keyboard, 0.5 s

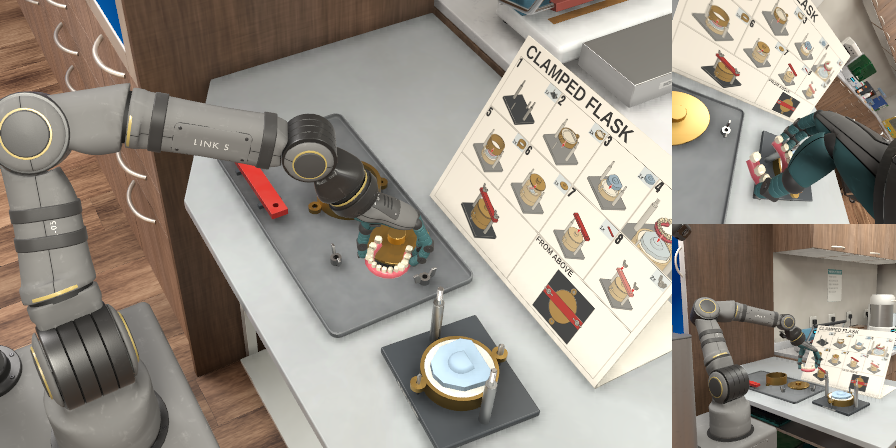R 72 894 819, 0 100 0, 100 0 -7, 57, tips 12 -1 104, 17 70 106, 3 66 105. Base. Camera 1038, 0 72 70, 100 0 0

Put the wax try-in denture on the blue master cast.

> d56 r8 s67 e18 x15
